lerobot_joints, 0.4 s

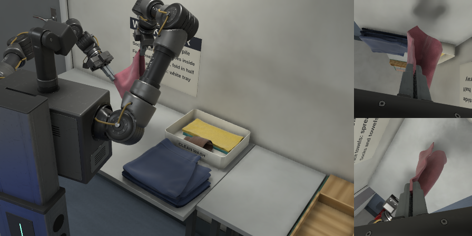R joints 141 15 -121 90 -51 37 46, 578 -80 1136, 26 27 -93, -72 -58 -37, 3. L joints 89 28 -73 79 -69 36 47, 570 58 985, -19 -77 -61, 96 -27 3, 3. Torso joints 625. Base. Camera -896 -768 1847, 80 28 -54, 36 -93 5
{"right_j1.pos": 140.6, "right_j2.pos": 14.9, "right_j3.pos": -120.8, "right_j4.pos": 89.9, "right_j5.pos": -50.7, "right_j6.pos": 36.9, "right_j7.pos": 45.7, "right_grip.pos": 3, "left_j1.pos": 89.0, "left_j2.pos": 27.9, "left_j3.pos": -73.4, "left_j4.pos": 79.4, "left_j5.pos": -68.8, "left_j6.pos": 35.7, "left_j7.pos": 46.6, "left_grip.pos": 2, "t1.pos": 625.4, "forward.pos": 0.0, "left.pos": 0.0, "turn_left.pos": 0.0}

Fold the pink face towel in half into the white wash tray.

{"right_j1.pos": 139.8, "right_j2.pos": 15.2, "right_j3.pos": -120.8, "right_j4.pos": 89.6, "right_j5.pos": -52.3, "right_j6.pos": 35.1, "right_j7.pos": 50.9, "right_grip.pos": 0, "left_j1.pos": 95.9, "left_j2.pos": 29.4, "left_j3.pos": -76.5, "left_j4.pos": 85.1, "left_j5.pos": -70.0, "left_j6.pos": 28.9, "left_j7.pos": 54.9, "left_grip.pos": 0, "t1.pos": 624.5, "forward.pos": 0.0, "left.pos": 0.0, "turn_left.pos": 0.0}
